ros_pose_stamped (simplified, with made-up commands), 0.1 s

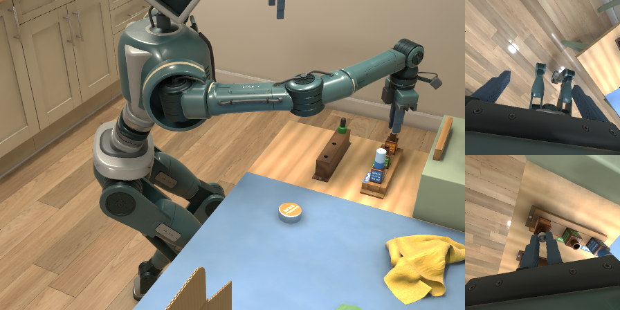R 620 -245 907, 0 0 -100, 0 -100 0, 13. L 377 177 1100, 0 0 -100, 0 -100 0, 110. Base. Camera -10 -1495 1687, 12 83 -55, 99 -15 0
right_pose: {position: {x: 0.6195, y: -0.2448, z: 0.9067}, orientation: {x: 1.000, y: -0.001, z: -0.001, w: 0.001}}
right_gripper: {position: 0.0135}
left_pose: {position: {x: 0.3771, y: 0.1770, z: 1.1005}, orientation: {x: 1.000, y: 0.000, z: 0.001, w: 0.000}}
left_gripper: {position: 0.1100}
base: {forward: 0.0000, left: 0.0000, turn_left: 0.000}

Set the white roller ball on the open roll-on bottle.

right_pose: {position: {x: 0.6196, y: -0.2442, z: 0.8948}, orientation: {x: 1.000, y: -0.001, z: -0.001, w: 0.001}}
right_gripper: {position: 0.0003}
left_pose: {position: {x: 0.3771, y: 0.1771, z: 1.1005}, orientation: {x: 1.000, y: 0.000, z: 0.001, w: 0.000}}
base: {forward: -0.0003, left: 0.0000, turn_left: 0.000}
